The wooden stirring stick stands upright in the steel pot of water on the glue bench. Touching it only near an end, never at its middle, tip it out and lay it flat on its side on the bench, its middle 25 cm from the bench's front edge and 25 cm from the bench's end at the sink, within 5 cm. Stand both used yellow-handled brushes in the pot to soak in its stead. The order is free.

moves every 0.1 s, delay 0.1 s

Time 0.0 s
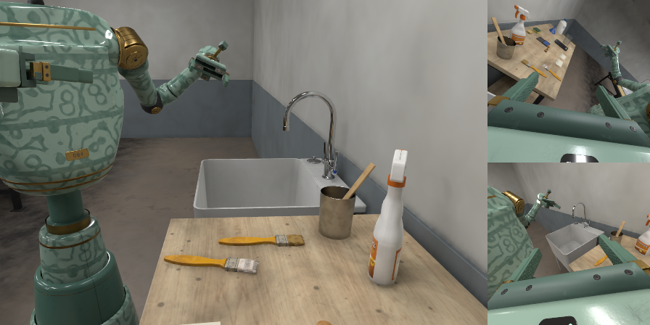C518 R425510397549515586587494451110e340537374 L472517535509525404410460481110e408546591

hold
L500499500
L500497498498502499500
L501494494496504497500
L502491490493506495500e510502498
L504487487490508494500e513502498
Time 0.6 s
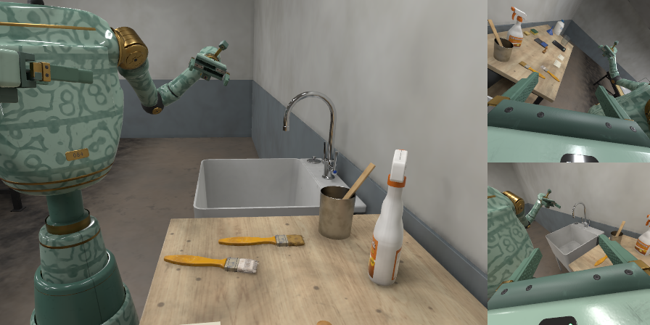C518 R425510397549515586587494451110e340537374 L472516533506521402409462487110e411547590

L504482484487510492500e518504495
L505477482484511491500e523505493
L506473481481511490500e526504492
L508470480479511490500e529503491
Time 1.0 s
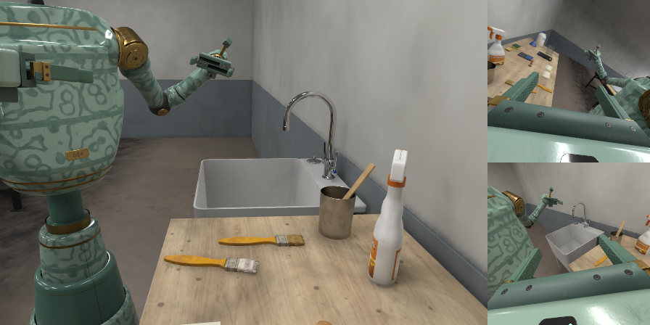C518 R425510397549515586587494451110e340537374 L474508526492500400404473508110e421548588

L511467480477510490500e532501489
L515465481475509491500e535500487
L521464480475506494500e535499485
L529466478476502498500e535499482
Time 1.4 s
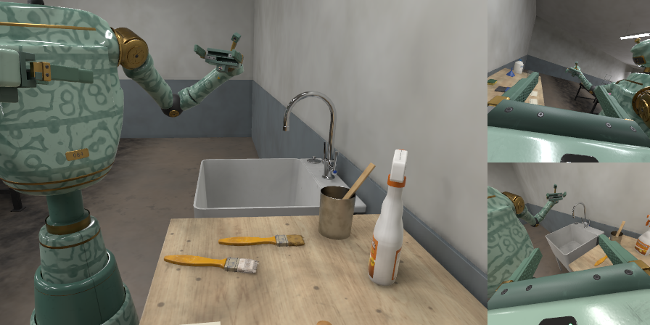C518 R425510397549515586587494451110e340537374 L480493518475469408404493528110e436548582

L538470474479497502500e534499479
L547476469482493507500e533500475
L555482462486490511500e532500472
L560487456490488514500e531499468
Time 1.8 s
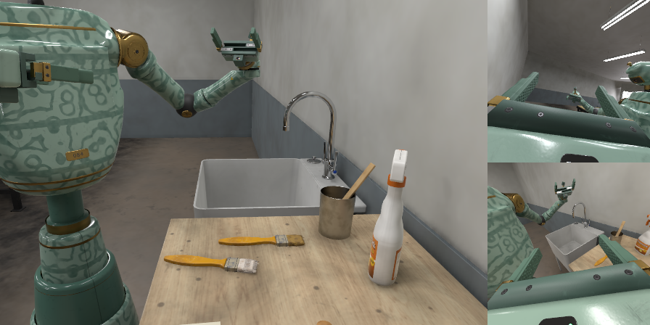C518 R425510397549515586587494451110e340537374 L497482506481443420403497525110e451547572

L562492450494487517500e529498466
L561496445498486518500e529495465
L559497441500485518500e528491464
R499499500 L556497440502485518500e528486464
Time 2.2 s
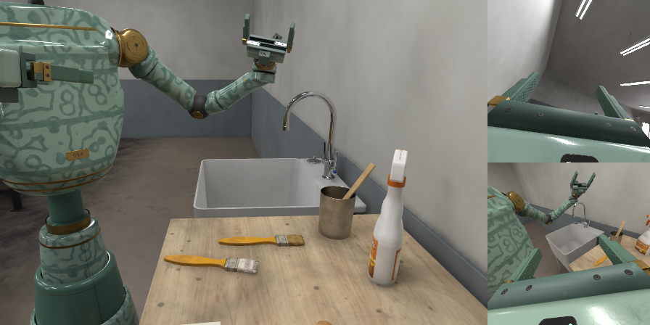C518 R425510397549515586587494451110e340537374 L524478484509436424403476508110e464545557

L551498440505484517500e527481466
L547499442507483515500e526477467
L543498446508483515500e525472468
L540501449509483515500
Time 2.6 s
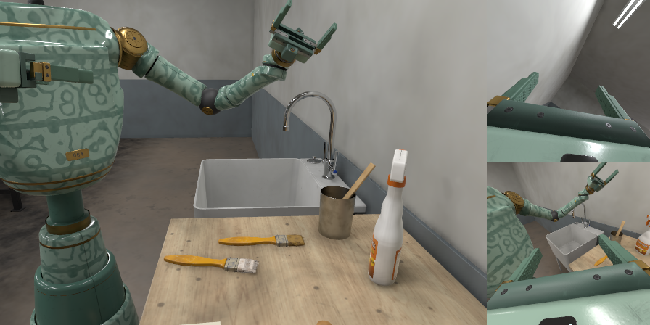C518 R425510397549515586587494451110e340537374 L545477459540446426412456485110e476535542

L535505453509482516500e520466469
L529512456511482517500e516466470
L523520459514483518500e513466471
L518525465517484517500e510465472
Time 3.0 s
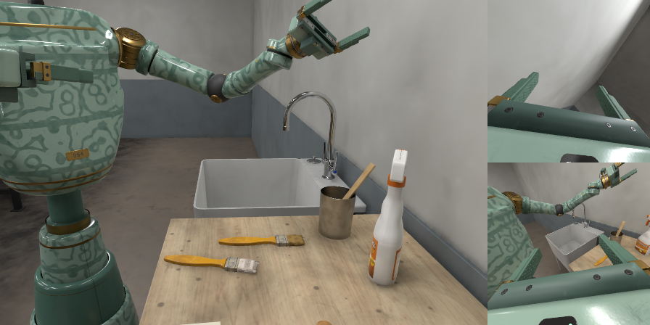C518 R425510397549515586587494451110e340537374 L560481439568469433431441458110e483521528

L513528473519485517500e508464474
L509527482521485515500e505465476
L507524492522484513500e503464478
L505518502523484511500e501465481
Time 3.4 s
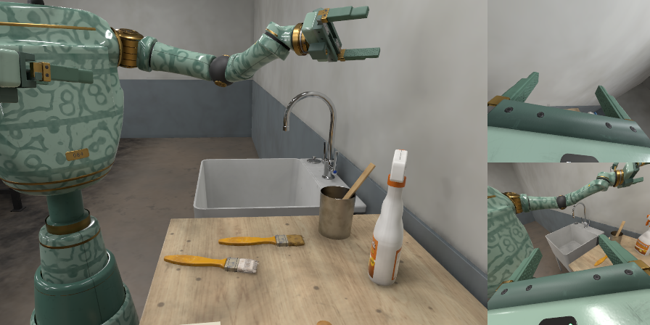C518 R425510397549515586587494451110e340537374 L566492429585503447457445429110e485507518

L504512512523484509500e500466483
L503506519522484508500e498468485
L503499524520484506500e497468486
L501495526519486505500e497472488
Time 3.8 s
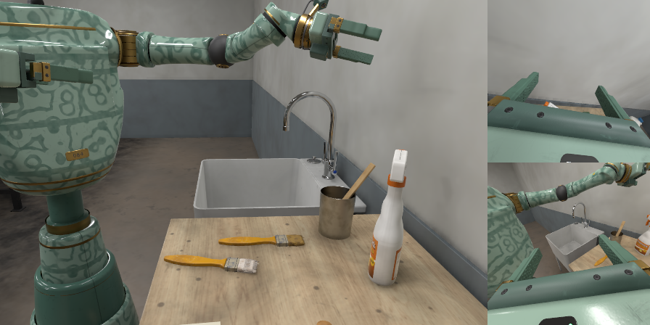C518 R425510397549515586587494451110e340537374 L568497434592527473482468407110e484493512

Re501500500 L501491527517487504500e496475491
L500489526515488503500e495479493
L499488525513489502500e496481493
L498488522510491502500e497485495
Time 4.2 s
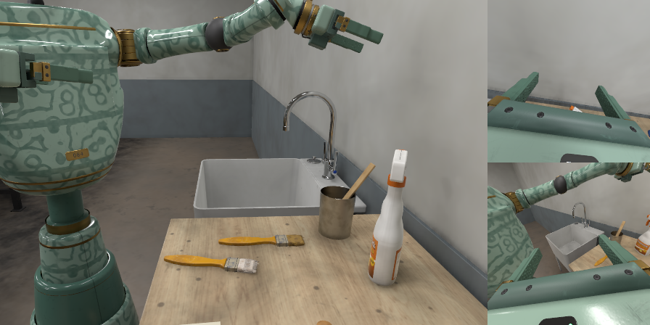C518 R425510397549515586587494451110e340537374 L568494444594535496500488401110e483486510

L498489518508492502500e496488496
L499492514506494501500e497491497
L499494508503497500500e499494498
L499498504501499500500e500498500
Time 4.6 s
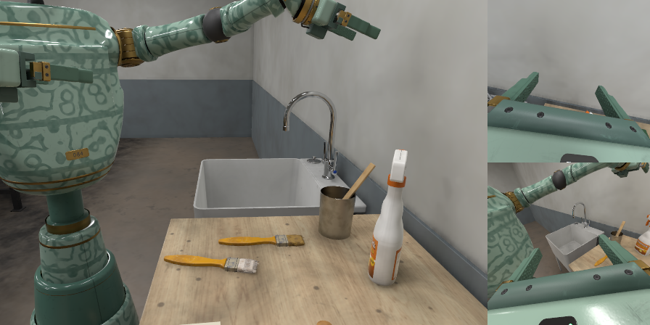C518 R425510397549515586587494451110e340537374 L568489452592536511512502401110e482480508

hold
hold
hold
hold
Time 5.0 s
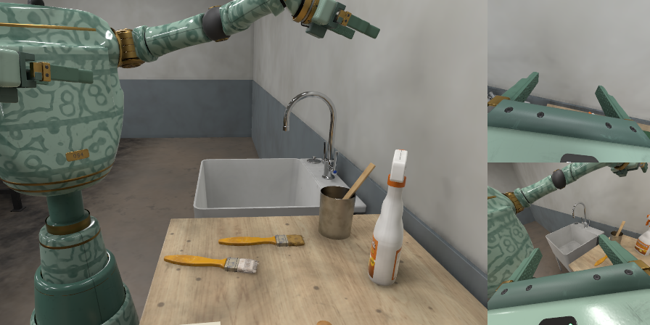C518 R425510397549515586587494451110e340537374 L568489453592536512512502401110e482480508

R500501501 L500501500
R500505500e497501498 L500504500e501509498
R500509500e495504496 L500509500e502517498
R500513500e495510495 L500514500501500500500e503522499
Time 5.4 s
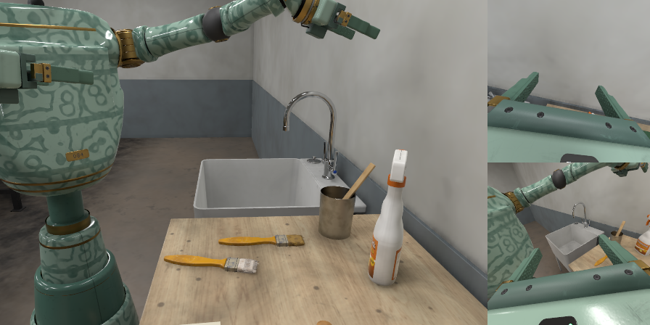C518 R425511397549515586587494451110e339538373 L568490453592537512512502401110e482483508

R499517500e496515495 L500518500e504525499
R499521500e497519496 L500521500500500500500e504528500
R500524500e496520496 L500524500e505530501
R500527500e496521497 L500527500e505531501
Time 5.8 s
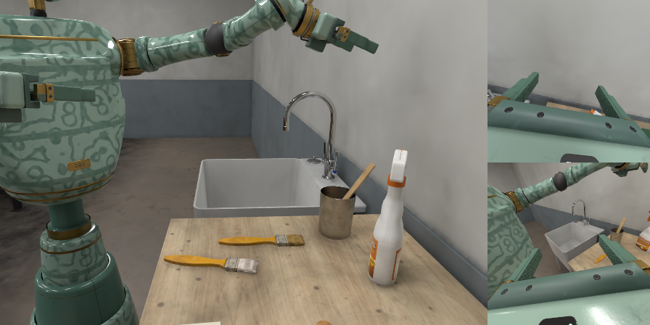C518 R425519397549515586587494451110e338546371 L568499452592537512512503401110e484495508

R500524500e498521497 L500524500e505528501
R499522500e498521497 L499522500e505527501
R499519500e499520496 L499519500e504525500
R500519500e499520496 L500520501e505525500
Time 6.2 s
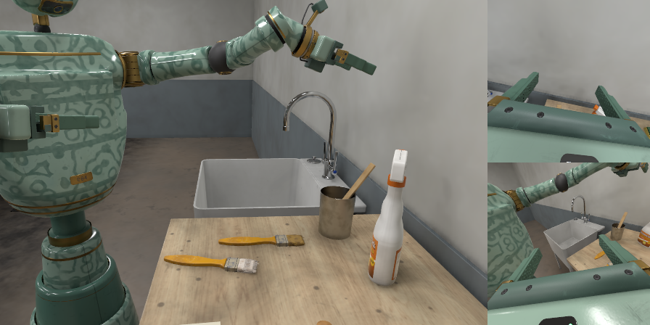C518 R425530397549515586587494451110e337555370 L568510452592537512512503401110e486507509

R500520500e499521497 L500520501e505526500
R500520501e499521497 L500520501e505526500
R500519501e499521497 L500519500e505524500
R499521500e499521496 L500521500e505525500
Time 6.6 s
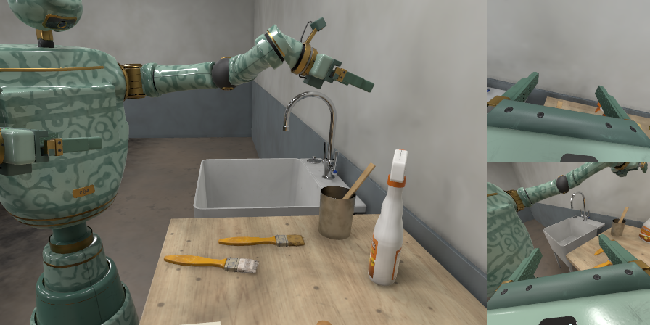C518 R425538397549515586587494451110e337561369 L568517452592537512512503401110e488515509

R499521500e499522496 L500521500e505526500
R500522500501500501500e499522496 L500522500e506527500
R500520500e500522496 L499521500e506527500
R500521500e500522496 L499521500e506527500
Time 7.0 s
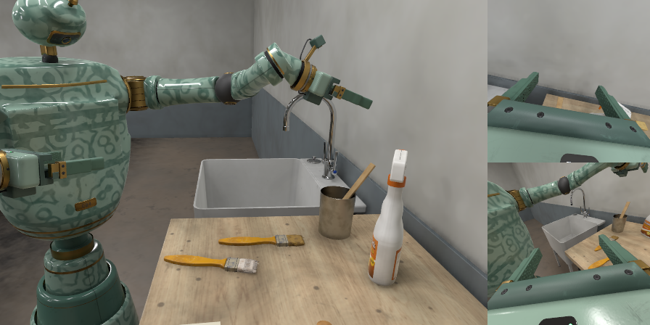C518 R426548397549515586587495451110e336573367 L568528452592537512512503401110e491529509

R499522501e499523496 L500522500e506528499
R499522501e499523496 L500522501e506528499
R500520500e500522496 L500520501e506527500
R500519500e500521496 L500519501500500500500e506526499
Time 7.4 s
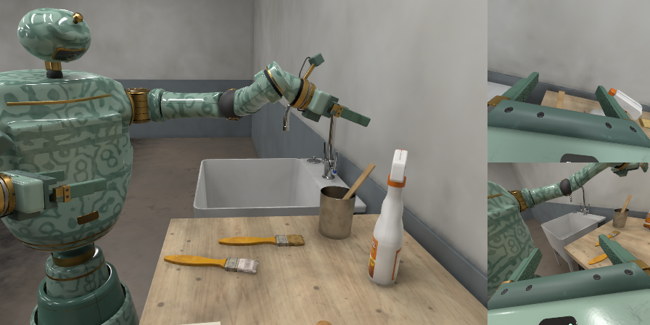C518 R425558397549515586587495451110e336583365 L568537452592537512512503401110e493541509

R499520500e500521496 L499520500e506526499
R499520501e499522496 L499520500e506526499
R499519501e500522495 L500519501e506526499
R500520500e500522495 L500520501e506528499
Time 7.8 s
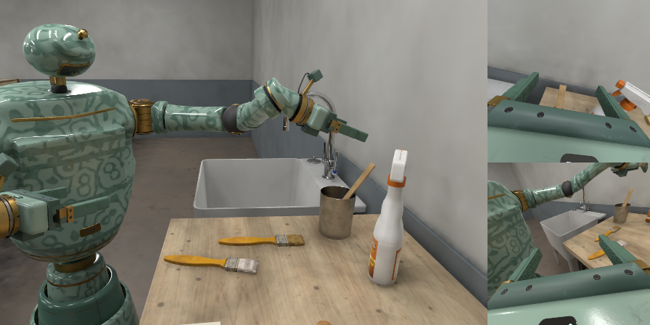C518 R425565397549515586587495451110e336589364 L568545452592537512512503401110e495549509

R500520500e500522495 L499519501e506528498
R499520501e499522495 L499520500e506529498
R499520501e499522495 L499520500e506530497
R499518501e500521495 L499518501e506529497
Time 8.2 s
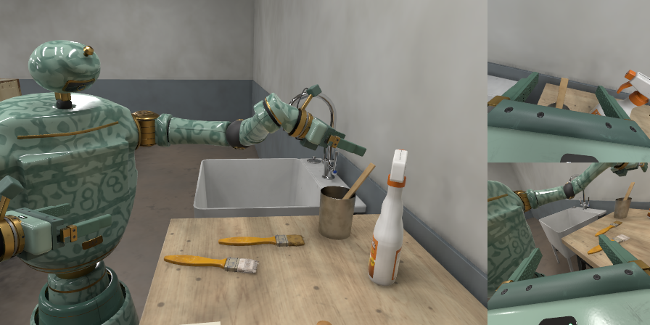C518 R425575397549515586587495451110e335601361 L568555452592537512512503401110e499565509

R499514501500500499500e501519494 L499513501e506526497
R499510501e501515494 L499508501e505522496
R498506501e500508496 L499504501e503516496
L499500501e500508498
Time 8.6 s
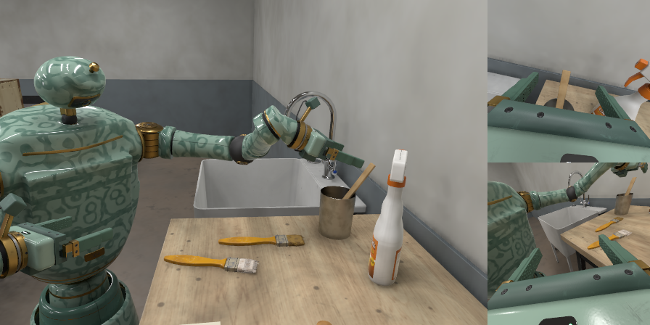C518 R425581397549515586587494451110e336607359 L568560452592537512512503401110e501574507

R499500501499500500500
hold
R500501500 L500502500500500500500
hold
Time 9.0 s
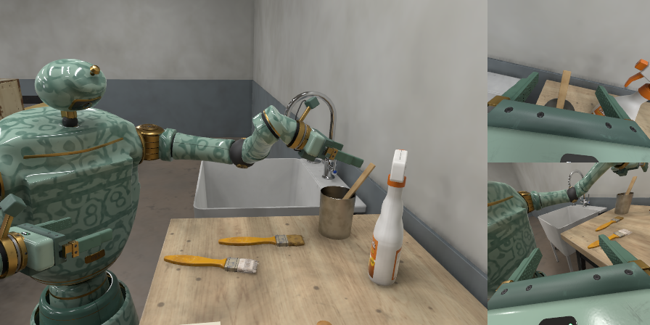C518 R425581397549515586587494451110e335607359 L568560453592537512512503401110e500574507

hold
Le501490506
Le502480512
Le502476513
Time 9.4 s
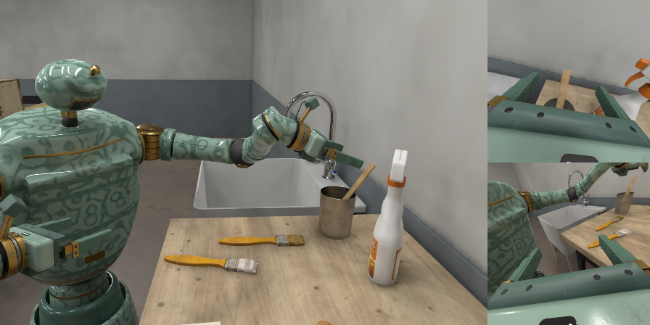C518 R425581397549515586587494451110e335607359 L568560452592537512512503401110e501570509

L499501501e501476511
Le500476509
Le498475509
L500500502e498476507
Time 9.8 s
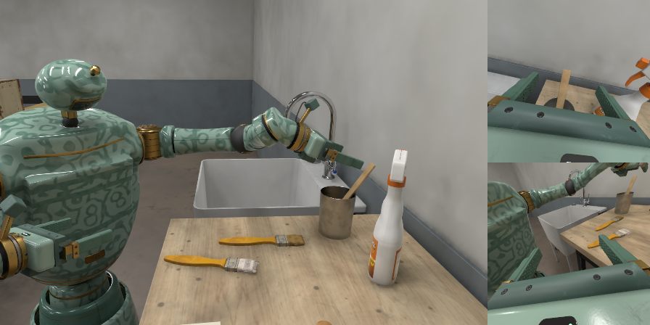C518 R425581397549515586587494451110e335607359 L567560452592536512512502401110e501560513

Le497476506
Le496476504
Le495477504
L499499501
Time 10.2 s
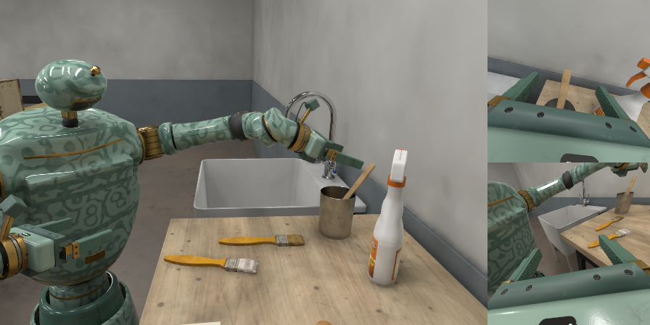C518 R425581397549515586587494451110e335607359 L568560452592536512512502401110e499550515

hold
hold
hold
hold
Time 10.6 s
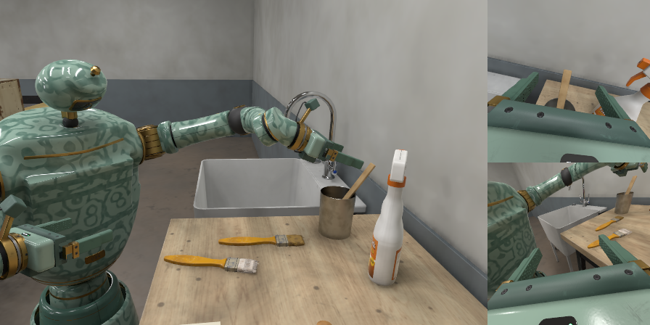C518 R425581397549515586587494451110e335607359 L568560453592537512512502401110e499549515

L506506502499500500481
L513513503499501500460
L519519504499502500460
L521520504498502499473
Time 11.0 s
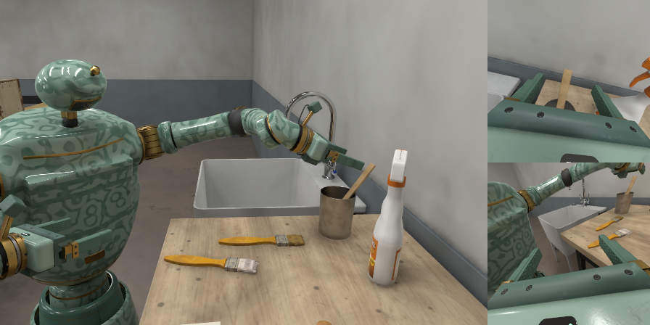C518 R425581397549515586587494451110e335607359 L571564453592537511511501401069e500552516

L520517504
L516512503499501500500
L511507502
L507503501
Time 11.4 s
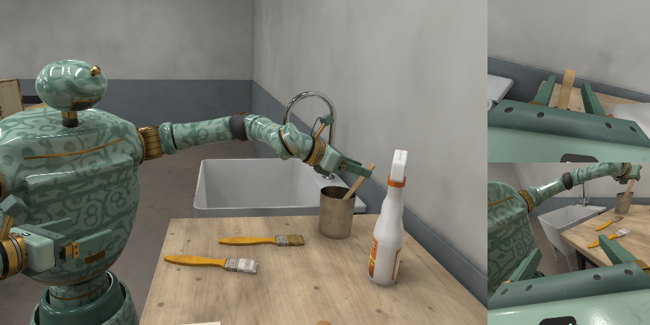C518 R425581397549515586587494451110e335607359 L579570455593537509510499400050e500555516

L503501500
hold
hold
hold
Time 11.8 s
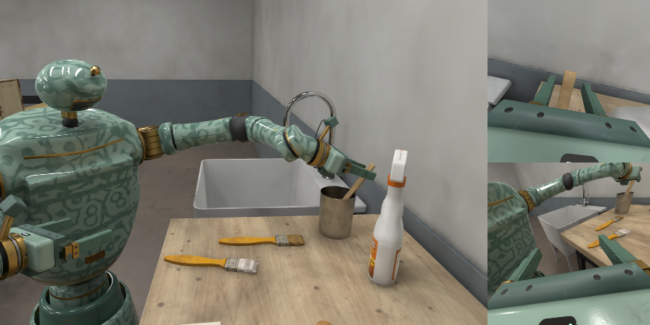C518 R425581397549515586587494451110e335607359 L581571455593537508509499400050e500555516

L500499501
L500499501500501500460
L500499501500500500460
L499499500500500500460
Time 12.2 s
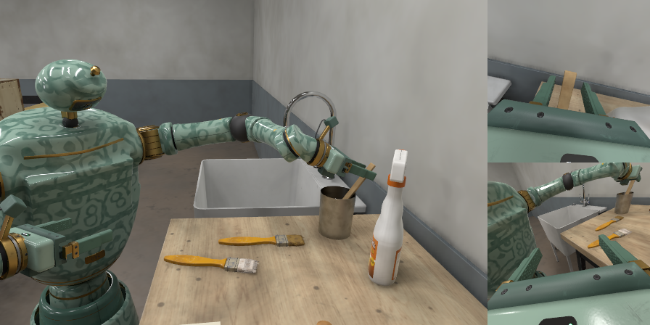C518 R425581397549515586587494451110e335607359 L581571455593537508509499400027e500555516

L499499500500500500490
L499498500500500500490
L501490501500500500490
L504479501
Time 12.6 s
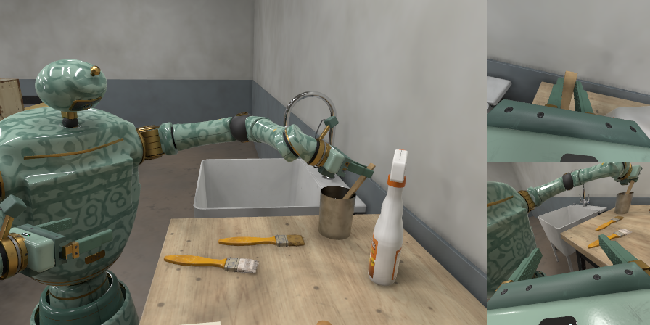C518 R425581397549515586587494451110e335607359 L581571455593537508509500400021e500555516

L507466501
L508455501
L508448501e493477488
L507446501
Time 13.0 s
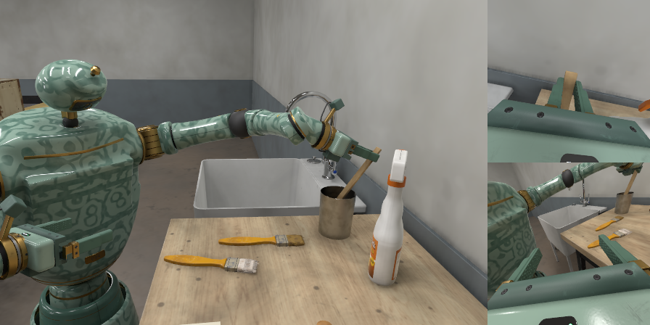C518 R425581397549515586587494451110e335607359 L584555455593537508509500400021e499548512

L505444501
L502446500
L496456498499498501500
L489471495498496503500
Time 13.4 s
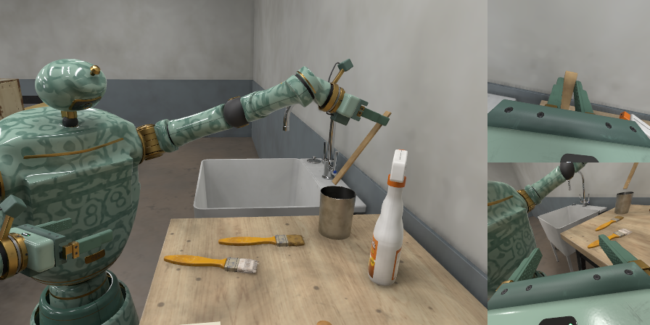C518 R425581397549515586587494451110e335607359 L586533455592537508509499400021e494539502

L481495490496494506500
L474516486495492510500
L470532484494489512500
L468540483494488513500e497506483
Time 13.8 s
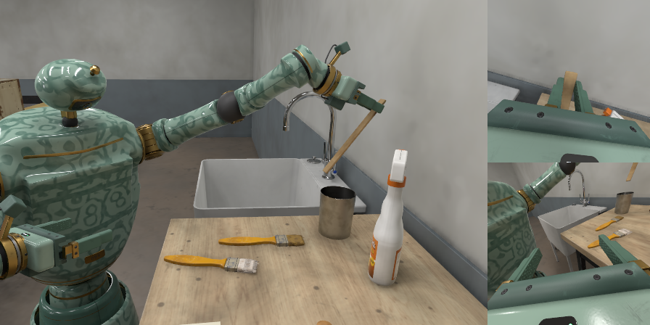C518 R425581397549515586587494451110e335607359 L578533450586548514519495402021e491538495

L467544482494488514500
L467544483493488515500
L467545483493488515500
L468545483493488514500
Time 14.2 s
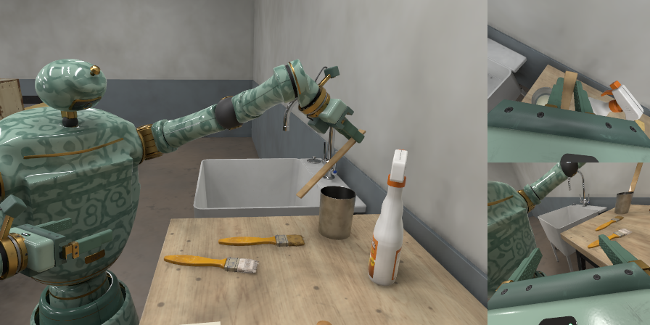C518 R425581397549515586587494451110e335607359 L564552442572566522537491407021e491542488

L468545483493488514500
L467545482493488514500
L467544482493489515500
L468544483493489515500
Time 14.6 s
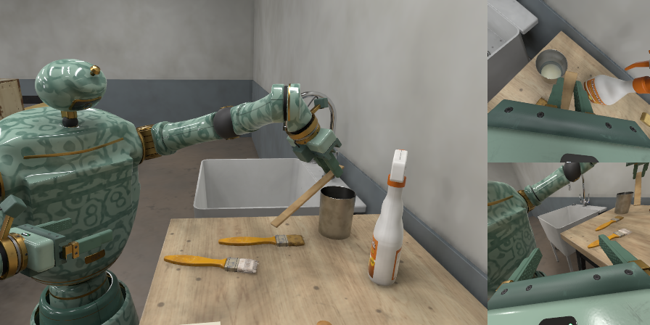C518 R425581397549515586587494451110e335607359 L550571434553581526554491416021e490548481

L469544483493488514500
L470544483494488514500e496514489
L472541484494490513500e497513492
L476537487494491512500
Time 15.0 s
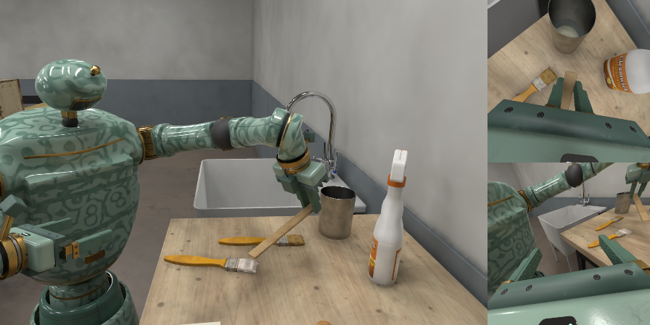C518 R425581397549515586587494451110e335607359 L537590427531592524568496427021e489554477

L483527491495493509500
L489518495497495505500
L495508498
L499502500
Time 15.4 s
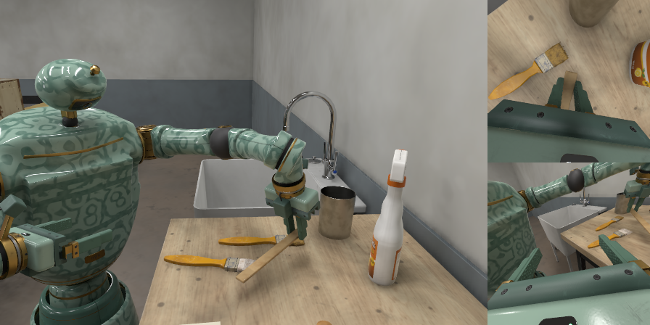C518 R425581397549515586587494451110e335607359 L531600423518596521575500434021e488558476

hold
hold
hold
hold
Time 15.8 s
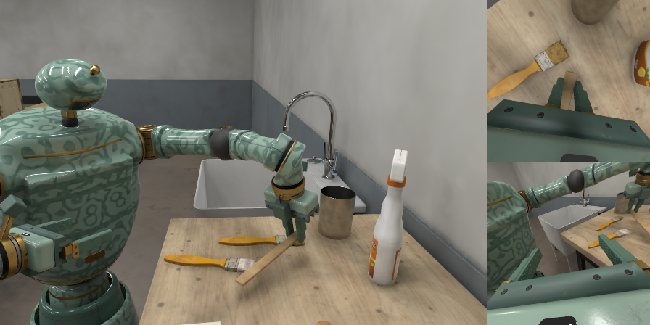C518 R425581397549515586587494451110e335607359 L531601423518596521575500434021e488558475

L499498501
L499498502
hold
L500499501
